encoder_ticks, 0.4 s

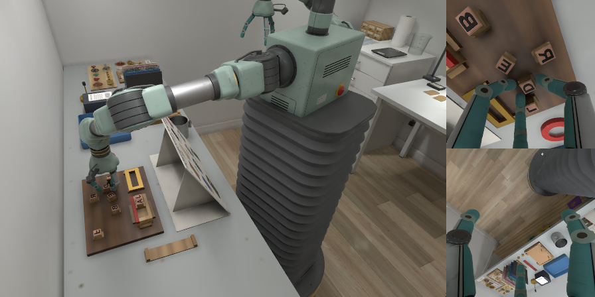R joints 106 43 -76 114 -120 137 115, 409 -193 1214, 0 0 -100, 0 100 0, 142, tips 0 -82 147, 71 41 147, -71 41 147. L joints 76 79 -113 80 -103 63 54, 358 602 838, 0 0 -100, 32 95 0, 32, tips 0 38 147, 15 -9 147, -15 -9 147. Torso joints 447. Base. Camera -451 821 1591, 58 -55 -61, -67 -74 4
3253,2532,1188,3346,682,3609,3351,142,0,-82,147,71,41,147,-71,41,147,2918,2952,763,2960,878,2764,2662,32,0,38,147,15,-9,147,-15,-9,147,447,0,0,2048

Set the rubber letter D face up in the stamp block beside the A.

3253,2532,1188,3346,682,3609,3351,142,0,-82,147,71,41,147,-71,41,147,2918,2952,763,2960,878,2764,2661,3,0,26,147,7,-4,146,-6,-4,147,447,0,0,2048
